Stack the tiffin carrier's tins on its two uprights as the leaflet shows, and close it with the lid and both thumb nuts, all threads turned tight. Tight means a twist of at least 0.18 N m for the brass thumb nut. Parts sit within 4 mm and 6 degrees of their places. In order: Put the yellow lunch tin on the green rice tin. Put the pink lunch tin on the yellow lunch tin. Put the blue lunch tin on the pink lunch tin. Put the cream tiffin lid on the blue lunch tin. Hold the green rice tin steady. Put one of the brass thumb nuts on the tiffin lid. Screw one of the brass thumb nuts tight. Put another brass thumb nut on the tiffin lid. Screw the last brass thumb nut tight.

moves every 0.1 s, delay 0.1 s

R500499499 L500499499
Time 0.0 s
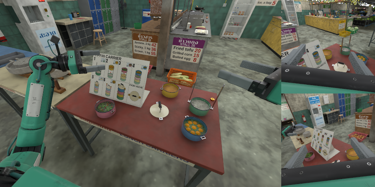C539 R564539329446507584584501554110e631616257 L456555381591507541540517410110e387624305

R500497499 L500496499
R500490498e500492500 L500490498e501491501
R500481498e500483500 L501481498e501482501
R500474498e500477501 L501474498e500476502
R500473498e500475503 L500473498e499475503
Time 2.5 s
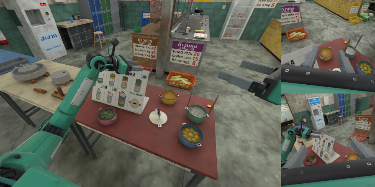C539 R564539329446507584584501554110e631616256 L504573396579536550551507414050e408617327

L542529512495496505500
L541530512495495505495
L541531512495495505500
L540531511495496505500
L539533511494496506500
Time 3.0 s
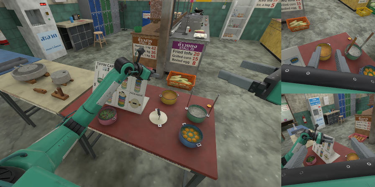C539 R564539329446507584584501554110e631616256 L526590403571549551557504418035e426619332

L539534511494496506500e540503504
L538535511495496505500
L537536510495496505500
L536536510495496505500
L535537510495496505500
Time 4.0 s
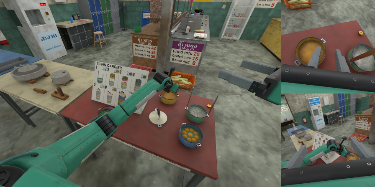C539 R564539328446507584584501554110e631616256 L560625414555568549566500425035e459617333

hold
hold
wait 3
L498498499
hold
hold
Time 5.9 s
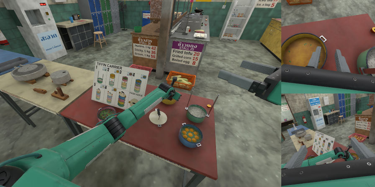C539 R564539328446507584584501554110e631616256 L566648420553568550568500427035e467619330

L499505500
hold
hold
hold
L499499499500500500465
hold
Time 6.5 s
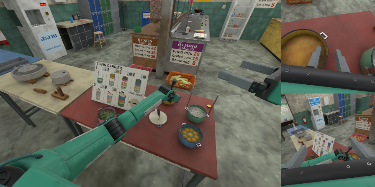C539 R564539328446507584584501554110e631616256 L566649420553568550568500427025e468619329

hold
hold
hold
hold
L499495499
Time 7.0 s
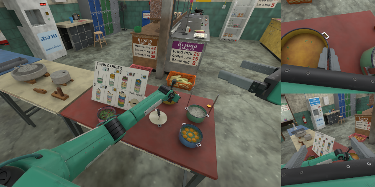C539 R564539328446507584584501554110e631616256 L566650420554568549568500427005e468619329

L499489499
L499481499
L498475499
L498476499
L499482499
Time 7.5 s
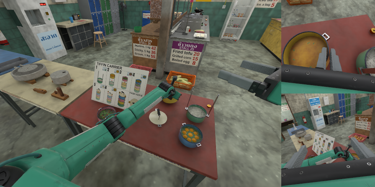C539 R564539328446507584584501554110e631616256 L566641419553568550568500427010e467617331

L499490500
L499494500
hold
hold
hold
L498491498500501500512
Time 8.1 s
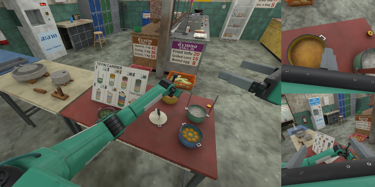C539 R564539328446507584584501554110e631616256 L566638420553568550568500427000e467616332

L496483496500501500533
L493477493500502500500
L491477490500502499514
L491480490500502499500
L492487492500502500500
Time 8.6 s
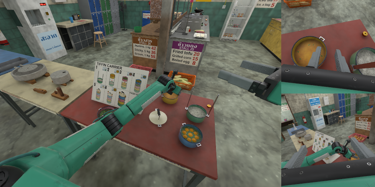C539 R564539328446507584584501554110e631616256 L563629417555568548566500425035e462616333

L495492495500502500500
hold
hold
hold
L503506502
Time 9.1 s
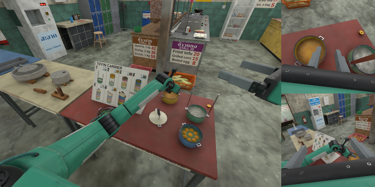C539 R564539328446507584584501554110e631616256 L562626415556568547564500423035e461616334

L507513506
L512521510
L514525511
L511529509
L506528505
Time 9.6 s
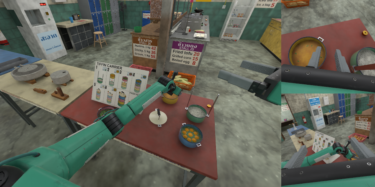C539 R564539328446507584584501554110e631616256 L567637420556568547564500423035e468614333

L502524502
L500520500
L499515499
L498512499
L499505499
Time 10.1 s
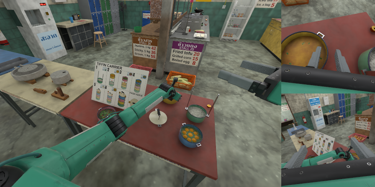C539 R564539328446507584584501554110e631616256 L568648421556568547564500423035e469616331

L499501499
hold
hold
L499499499500499500465
hold
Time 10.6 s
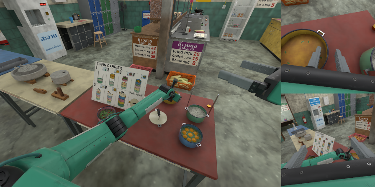C539 R564539328446507584584501554110e631616256 L568650421556568547565500424023e470616331

L499499499500500500500
hold
hold
hold
L498495499
L498489499
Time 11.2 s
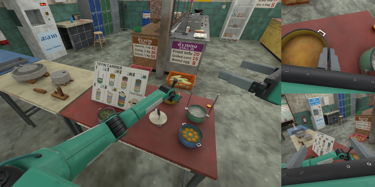C539 R564539328446507584584501554110e631616256 L568650421556568547565500424005e469616331

L499480499
L500475499e503494503
L499476499e504495503
L499480499
L499487499
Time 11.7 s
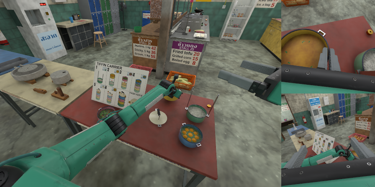C539 R564539328446507584584501554110e631616256 L568639421556568547565500424005e469614332

L499493499
L499497499
hold
hold
L499487498501503500500
L500475496501506500500
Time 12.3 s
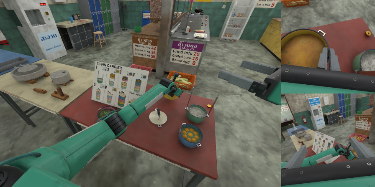C539 R564539328446507584584501554110e631616256 L568638420556568547564500423005e469613333

L500462494501509500500
L501455491501511501500
L502448489501513500500
L503446486500515500500
L502446484500517500500e505476511
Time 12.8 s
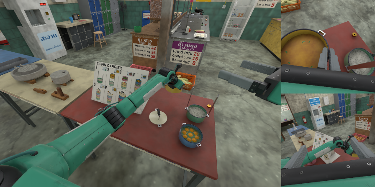C539 R564539328446507584584501554110e631616256 L570616417564568536548500413005e467604339

L503448482501518500500
L504453480501518500500
L503459480500518500500
L502469483500518500500
L501479487501516500500
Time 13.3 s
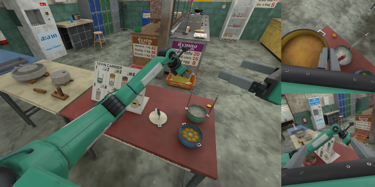C539 R564539328446507584584501554110e631616256 L572591407572568510514499401005e470592343

L501488491501512500500
L499494494501508500500
L499496497500504500500
hold
L498498499
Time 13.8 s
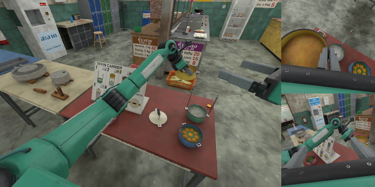C539 R564539328446507584584501554110e631616256 L573588404573568500501499400005e471588344

L498499499501500499500
hold
L500498499
L507498495
L516499489
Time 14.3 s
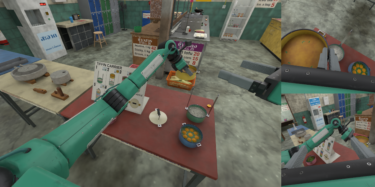C539 R564539328446507584584501554110e631616256 L574588403574568500501499400005e472588344

L528499484
L535499480501499500500e528496491
L537499479
L535499480
L527498485500499499500
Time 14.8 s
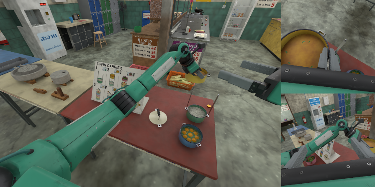C539 R564540328446507584584501554110e631616256 L590590395573568501502500400005e484586339

L518498489
L508499494
hold
hold
hold
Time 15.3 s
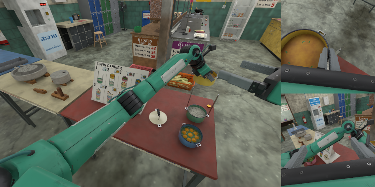C539 R564539328446507584584501554110e631616256 L598590391574568501502499400005e487585338

L498498499501500500500
L498498498
L497498490
L496499480
L495499473
L494499469
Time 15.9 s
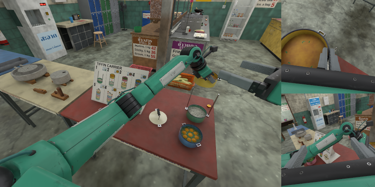C539 R564539328446507584584501554110e631616256 L597590385573568502503500400005e484591338

L494501468e494521495
L495504470
L496512480
L497520490
L498523497
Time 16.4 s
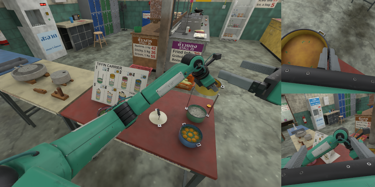C539 R564539328446507584584501554110e631616256 L595596373573568502503499400005e480601335

L499520499
L499516499
L498512499
L498510499
L498508500
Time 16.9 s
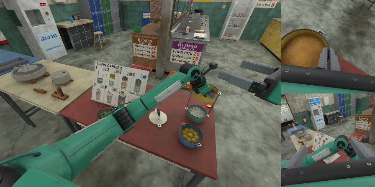C539 R564539328446507584584501554110e631616256 L595605373573568501502499400005e479606334

L499504500
hold
hold
L498498499
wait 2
L498505499
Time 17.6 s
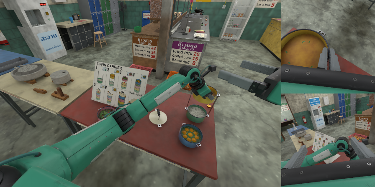C539 R564539328446507584584501554110e631616256 L595607373573568501502499400005e479606333

L499514499
L499523499e500512493
L498527500e500514491
L498530499
L499531499
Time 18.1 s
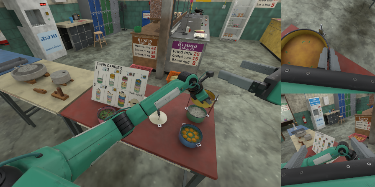C539 R564540328446507584584501554110e631616256 L595620373573568501502499400005e477613330

L499531499
L498529499
L498524500
L498517500
L499511499
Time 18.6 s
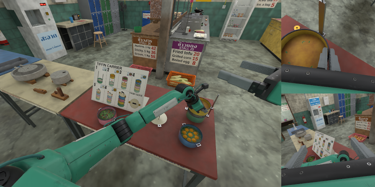C539 R564540328446507584584501554110e631616256 L595634373573568501502499400005e476618326

L498508499
L498504499
hold
hold
L499499500500500500520
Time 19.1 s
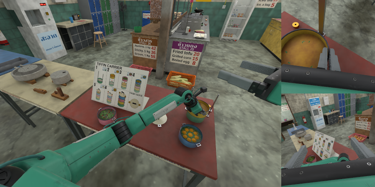C539 R564540328446507584584501554110e631616256 L595637373573568502502500400005e476619326

hold
hold
hold
L499497499
L499490499
L498481499
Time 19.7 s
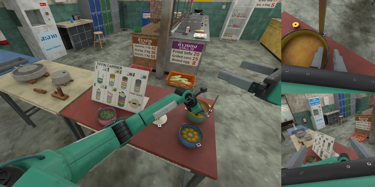C539 R564540328446507584584501554110e631616256 L595636373573568502502500400025e476618326

L497470499e503492505
L494463499
L489459499
L483456500
L480456499
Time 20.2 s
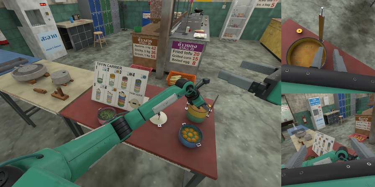C539 R564539328446507584584501554110e631616256 L592619373573568502503500400025e474613331

L479456498e493488511
L481460498
L484464499
L487473499
L490481499
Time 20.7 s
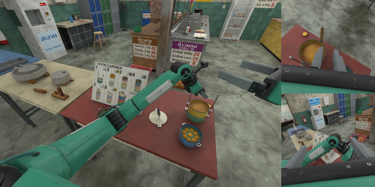C539 R564539328446507584584501554110e631616256 L583598372573568502503500400025e470607336

L495490499
L498496499
L499499499
hold
L497499499
L488499499
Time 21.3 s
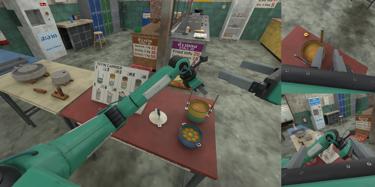C539 R564539328446507584584501554110e631616256 L581595372573568502502500400025e469606337

L477500499500499500500
L464501499e475513499
L454501498500499500503e467516498
L448502498500499500500e461516498
L447504498500498500500e458515496
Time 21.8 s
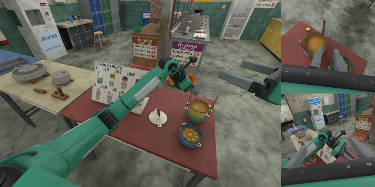C539 R564539328446507584584501554110e631616256 L565595372573568503504500400028e454613337

L446505498e457514494
L446506498499499500500
L446508497499499500500
L446508498500499500504
L446509498500499500500e457510485
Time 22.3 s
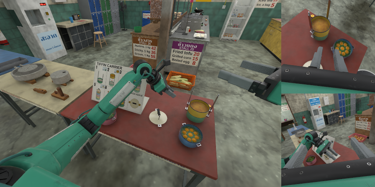C539 R564539328446507584584501554110e631616256 L534599371573568505507500400032e430620332

L447510498500499501500e458509483
L447511498500499501500e457507481
L447511498500499500500
L448512498500498500500
L448512498500498500503
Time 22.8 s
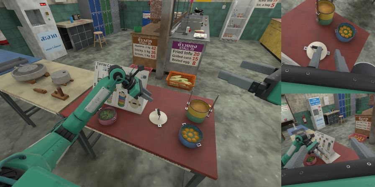C539 R564539329446507584584501554110e631616256 L506606370573568508510500401032e406623321

L448513498e460501473
L449514498499499500500e462500471
L449515498e463498470
L449515498500499501500e465496469
L449515498500498501500e467496468
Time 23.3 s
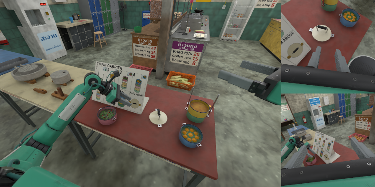C539 R564539329446507584584501554110e631616256 L481613369573568509512500401035e384623304

L450516498e470495468
L450517498500499500500e474496468
L451517498500499500500e478496468
L454517498500498501500e482497471
L459516498
